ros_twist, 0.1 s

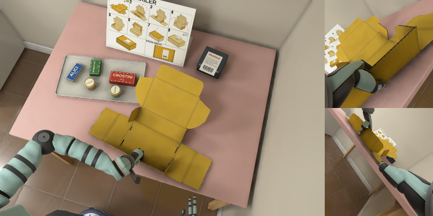R 384 -383 771, 29 12 -95, 88 35 31, 35, tips 47 76 57, 23 120 82, 4 129 86. L 505 -87 803, -4 -8 -100, -100 4 4, 0, tips 12 -34 104, 18 -43 104, 3 -44 104. Base. Camera 297 -293 2080, 34 16 -93, 41 -91 0

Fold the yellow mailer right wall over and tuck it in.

right_twist: {linear: {x: 0.040, y: 0.010, z: -0.073}, angular: {x: 0.00, y: 0.00, z: 0.00}}
right_gripper: {position: 0.036}
right_thumb: {thumb_x: 0.000, thumb_y: 0.000, thumb_z: 0.000}
right_index: {index_x: 0.000, index_y: 0.000, index_z: 0.000}
right_middle: {middle_x: 0.000, middle_y: 0.000, middle_z: 0.000}
left_twist: {linear: {x: -0.004, y: -0.006, z: 0.073}, angular: {x: -0.22, y: 0.05, z: -0.01}}
left_gripper: {position: 0.000}
left_thumb: {thumb_x: 0.000, thumb_y: 0.000, thumb_z: 0.000}
left_index: {index_x: 0.000, index_y: 0.000, index_z: 0.000}
left_middle: {middle_x: 0.000, middle_y: 0.000, middle_z: 0.000}
cmd_vel: {linear: {x: 0.000, y: 0.000}, angular: {z: 0.00}}
